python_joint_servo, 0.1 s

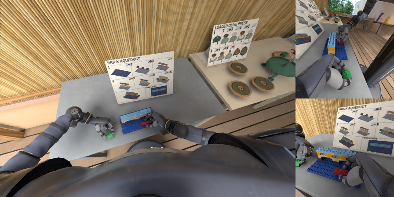R joints -7 46 -54 126 -11 -28 84, 297 -30 770, 0 66 -75, 98 15 13, 11, tips 16 29 124, 16 65 126, 7 44 64, -10 43 56, -22 41 51. L joints 1 51 -28 100 101 -80 -42, 260 207 760, -66 -23 -72, -32 95 0, 17, tips 15 -24 125, 15 -68 126, 6 -44 74, -10 -40 66, -22 -39 59. Torso joints 692. Base. Head -8 60. Camera 116 -9 1386, 50 -7 -87, -14 -99 0
right.servo_j([-0.127, 0.807, -0.948, 2.197, -0.200, -0.494, 1.475])
right.gripper.move(0.011)
right.move_thumb(0.016, 0.029, 0.124)
right.move_index(0.016, 0.065, 0.126)
right.move_middle(0.007, 0.044, 0.064)
right.move_ring(-0.010, 0.043, 0.056)
right.move_little(-0.022, 0.041, 0.051)
left.servo_j([0.019, 0.883, -0.495, 1.749, 1.769, -1.401, -0.728])
left.gripper.move(0.017)
left.move_thumb(0.015, -0.024, 0.125)
left.move_index(0.015, -0.068, 0.126)
left.move_middle(0.006, -0.044, 0.074)
left.move_ring(-0.010, -0.040, 0.066)
left.move_little(-0.022, -0.039, 0.059)
torso.move(0.692)
base.move(0.000, 0.000, 0.000)
head.move(-0.139, 1.047)

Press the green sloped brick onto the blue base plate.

right.servo_j([-0.124, 0.828, -0.946, 2.253, -0.181, -0.535, 1.468])
right.gripper.move(0.012)
right.move_thumb(0.016, 0.028, 0.124)
right.move_index(0.015, 0.067, 0.125)
right.move_middle(0.007, 0.043, 0.072)
right.move_ring(-0.010, 0.041, 0.063)
right.move_little(-0.021, 0.039, 0.057)
left.gripper.move(0.002)
left.move_thumb(0.015, -0.031, 0.124)
left.move_index(0.015, -0.061, 0.124)
left.move_middle(0.006, -0.044, 0.073)
left.move_ring(-0.010, -0.040, 0.065)
left.move_little(-0.021, -0.039, 0.059)
head.move(-0.139, 1.046)
